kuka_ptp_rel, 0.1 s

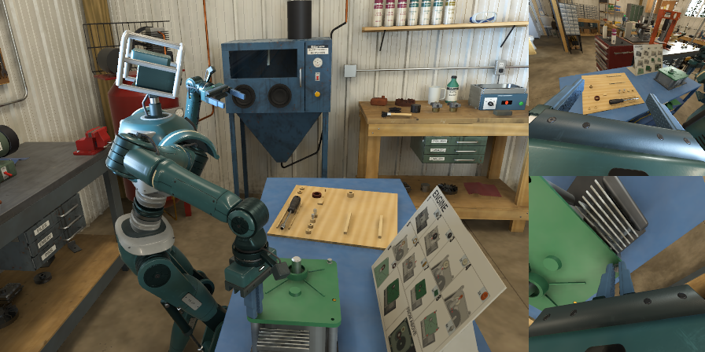R joints 58 139 -88 87 -65 72 9, 12 -698 136, 0 -1 -100, -90 -43 1, 9. L joints 48 40 6 132 -81 82 -3, 365 146 391, 41 -88 -24, -91 -39 -12, 110. Torso joints 390. Base. Camera -262 -1282 682, 44 82 -37, 88 -48 -4

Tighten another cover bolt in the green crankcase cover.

R: PTP_REL {A1 -1.69, A2 -0.13, A3 -0.33, A4 -0.15, A5 1.71, A6 -1.09, A7 10.72}
R: GRIP(0.0)
L: PTP_REL {A1 -0.18, A2 -0.03, A3 0.05, A4 0.04, A5 -0.03, A6 -0.02, A7 -0.10}
